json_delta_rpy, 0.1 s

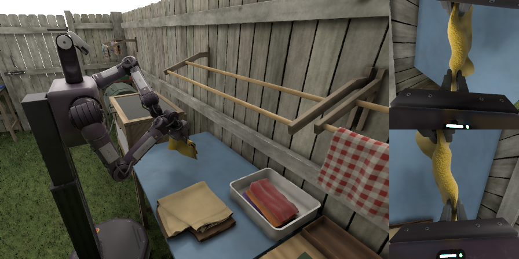R 549 -130 221, 47 9 -88, 84 25 48, 10. L 504 -11 220, 46 10 -88, -84 -25 -47, 10. Base. Camera 105 -1081 811, 41 80 -44, 89 -47 -1

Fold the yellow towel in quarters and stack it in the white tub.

{"right": {"position": {"x": -0.6, "y": -1.7, "z": 1.2}, "rotation": {"roll": 0.9, "pitch": -1.2, "yaw": -2.1}, "grip": 0.07}, "left": {"position": {"x": 6.7, "y": 3.7, "z": 1.7}, "rotation": {"roll": 1.0, "pitch": -1.2, "yaw": -2.4}, "grip": 0.07}}
